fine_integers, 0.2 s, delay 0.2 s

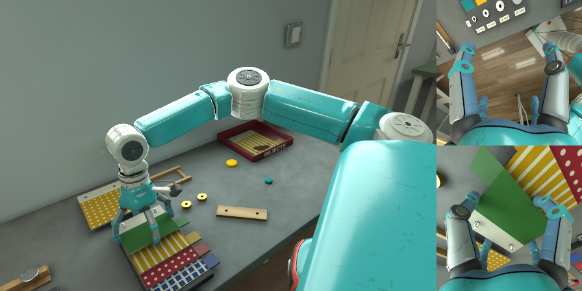R 509 -33 38, -4 3 -100, 42 91 2, 117, tips 0 -65 124, 57 0 123, 0 65 123, -56 0 123. L 429 358 320, 0 0 -100, 0 -100 0, 126, tips 0 73 123, 73 0 123, 0 -73 123, -73 0 123. Base. Camera 118 292 519, 43 -75 -50, -88 -48 -4
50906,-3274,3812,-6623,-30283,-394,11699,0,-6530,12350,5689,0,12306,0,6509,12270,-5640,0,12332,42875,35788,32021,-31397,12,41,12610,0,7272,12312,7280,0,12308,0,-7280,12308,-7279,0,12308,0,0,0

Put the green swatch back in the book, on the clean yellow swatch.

50910,-3279,3827,-6624,-30283,-393,12610,0,-7231,12303,6724,0,12307,0,7167,12264,-6672,0,12334,42875,35788,32019,-31397,12,40,12610,0,7273,12311,7281,0,12308,0,-7280,12308,-7280,0,12308,1,0,-2
